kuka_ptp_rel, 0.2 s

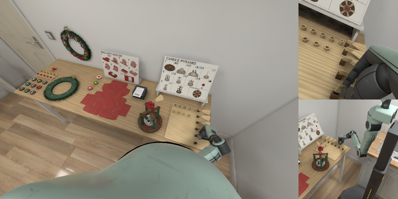R joints 44 5 94 32 -71 -33, 521 -247 75, 9 20 -98, 98 -18 5, 0, tips 19 47 148, 22 65 150, 8 53 81, -13 49 73. Torso joints 784. Base. Camera 100 22 936, 57 18 -80, 30 -95 0

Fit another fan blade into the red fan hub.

PTP_REL {A1 -0.13, A2 -0.09, A3 0.19, A4 -0.07, A5 -0.01, A6 0.17}
SET_middle({middle_x 0.0, middle_y 0.0, middle_z -1.4})
SET_ring({ring_x 0.0, ring_y 0.6, ring_z -1.4})
